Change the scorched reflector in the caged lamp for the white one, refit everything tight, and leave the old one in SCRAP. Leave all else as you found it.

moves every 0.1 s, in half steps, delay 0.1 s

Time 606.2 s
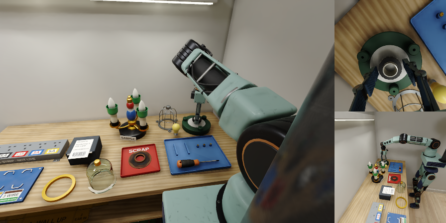C531 R546628451500600500488500401065e519526374

R501498502502388499500e507490501
R500500500499388498500
R500500500499386498500
R501498502500388500500
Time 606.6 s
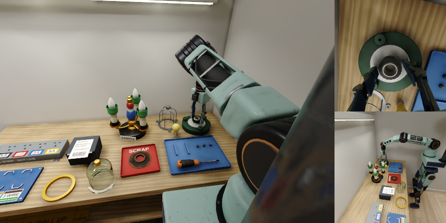C531 R546629451500600500567500426066e521523374

R500500500500386500500
R500500500500388500500e512492503
R497500499500386500500
R498502501499386498500
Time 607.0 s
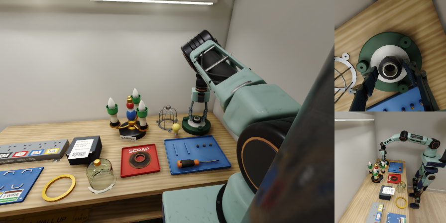C531 R547628451500600500600500502065e525520374

R500500500499386498500
R500500500500388500500
R500498500500388500500
R500500500500388500500e515492500
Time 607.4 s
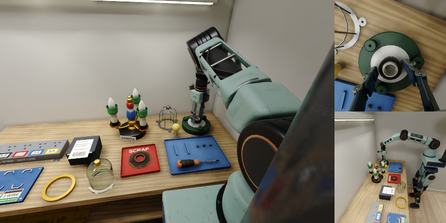C531 R546628451500600500563500577066e529518375

R499500498500388500500
R499500498499386498500
R500500500499386498500
R500500500500388500500
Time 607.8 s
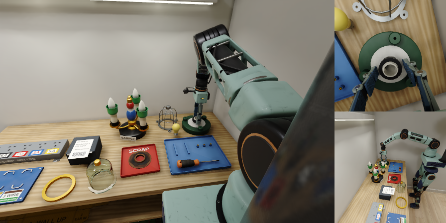C531 R546628451500600500483500598065e533516375

R502500499500396500483e520492500
R502500499500436500500
R500500500500478500500
hold
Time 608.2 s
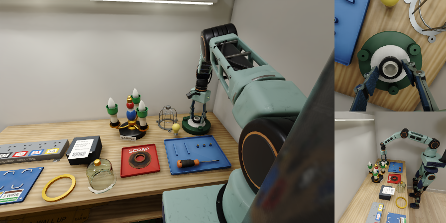C531 R546628451500600500422500563054e537514375

hold
hold
R500500500500508500494
R500500500500548500500
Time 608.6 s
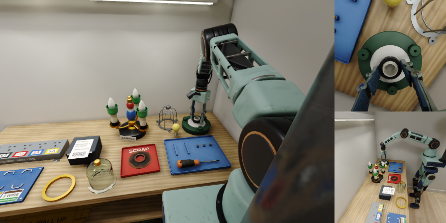C531 R546628451500600500423500563053e537514375

R500500500500590500500
R500500500500610500500
R498500501500612500500e473510499
R500500500501612502500
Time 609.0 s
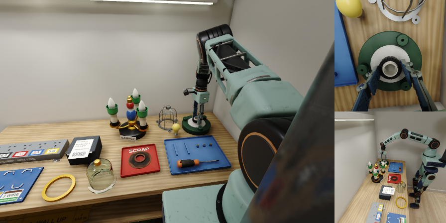C531 R546629451500600500478500598053e534515375

R500500500501614502500
R501500502500614500500
R501500502500614500500e474514496
R501500502502612499500
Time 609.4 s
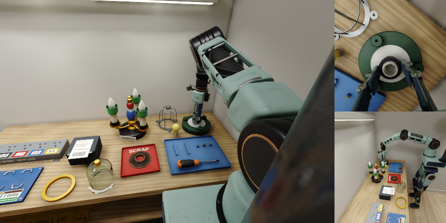C531 R546629451500600500568500573053e528518375

R501500502500612500500
R501500502500614500500
R501500502500612500500
R501500502500614500500
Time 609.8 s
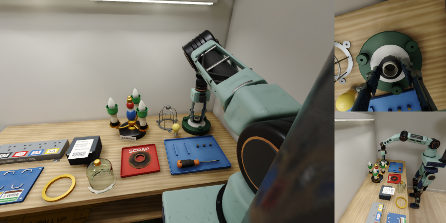C531 R546629451500600500600500497053e525521375

R501500502500612500500e479516497
R503500501500614500500
R503500501500614500500
R502500499502612499500
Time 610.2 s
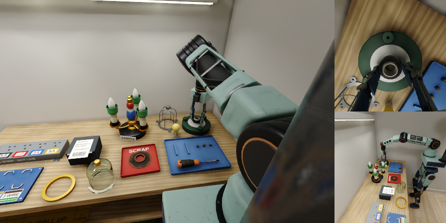C531 R546629451500600500563500423053e521524374

R502500499500614500500
R502500499500614500500
R502500499500612500500e486514498
R502500499500614500500
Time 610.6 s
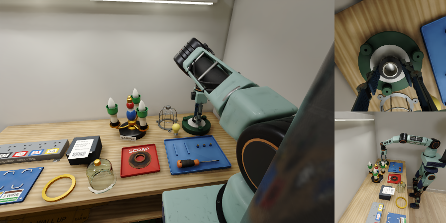C531 R546629451500600500482500402053e519526374

R502500499500604500500
R502500499500566500500
R502500499500524500500
hold
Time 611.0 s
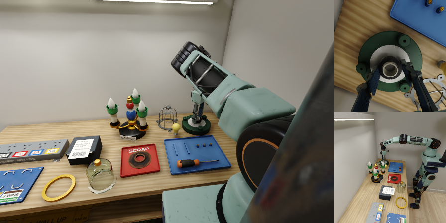C531 R546629451500600500438500422053e518528374

hold
R500500500500500500512
hold
hold
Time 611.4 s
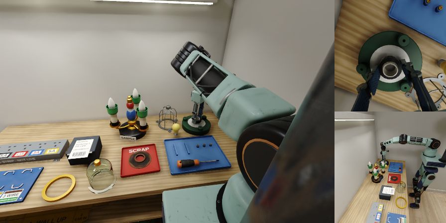C531 R547629451500600500437500423060e518528374

hold
R499500498500492500500
R500500500500452500500
R500500500500410500500e504496500
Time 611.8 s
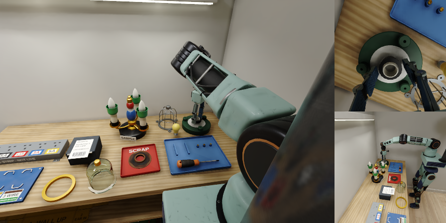C531 R547629451500600500449500414065e518527374

R501500502500390500500
R500500500500386500500
R500500500500386500500
R500500500500388500500e506492499
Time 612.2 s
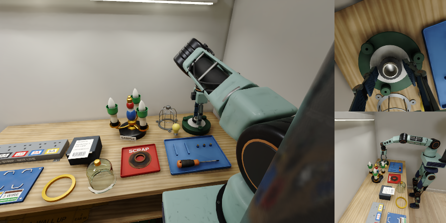C531 R547629451500600500521500402065e520526374

R500500500500388500500
R498500501500386500500
R501500502502388499500
R498498501500386500500
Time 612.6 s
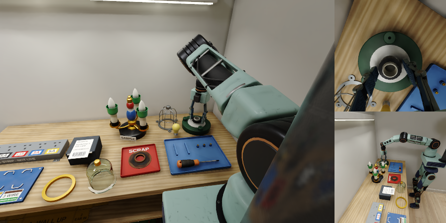C531 R547629451500600500587500451065e522523374

R500500500499386498500
R500500500500388500500e513490500
R500500500500388500500
R500500500500388500500
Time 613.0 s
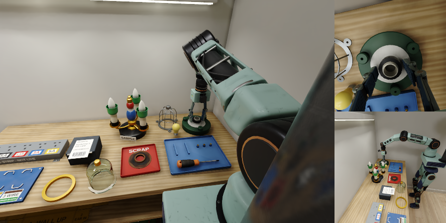C531 R546629451500600500590500544065e526520375

R498500501500388500500
R500498500500386500500
R500498500500388500500e512490497
R500500500500388500500
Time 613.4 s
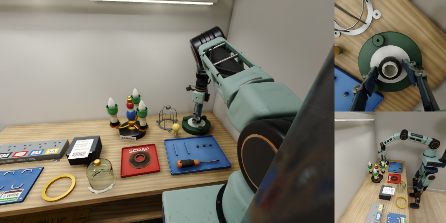C531 R546629451500600500536500593065e530518375

R497502499499386498500
R500500500502386499500
R502498499500388500500
R501498497500396500484
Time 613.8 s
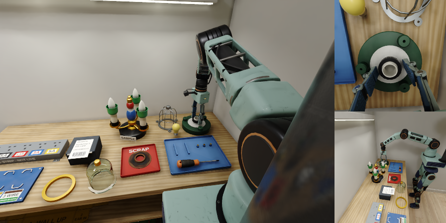C531 R546629451500600500452500588065e534516375

R499502498500436500500
R500500500500476500500
R500500500
R500500500500508500500
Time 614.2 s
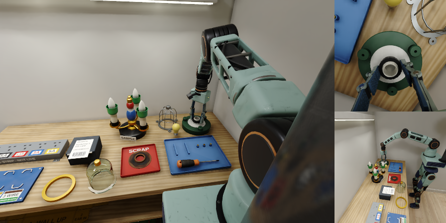C531 R546629451500600500422500562053e537515375

R500500500500548500494e482504499
R500500500500592500500
R500500500500610500500
R500500500500612500500
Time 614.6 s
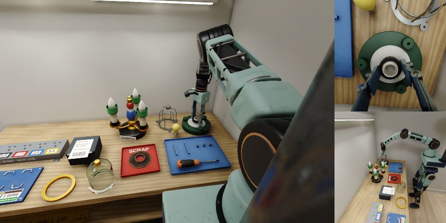C531 R546629451500600500458500591053e534515375

R501500502500612500500
R501500502500612500500e476514500
R501500502500614500500
R501500502500614500500
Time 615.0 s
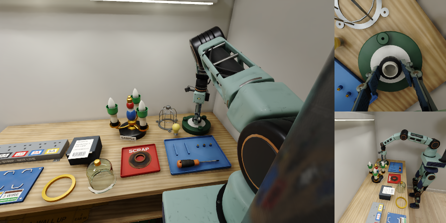C531 R546629451500600500551500586053e529518375

R501500502501612502500
R501500502501612502500
R501500502500612500500e481514498
R501500502500614500500
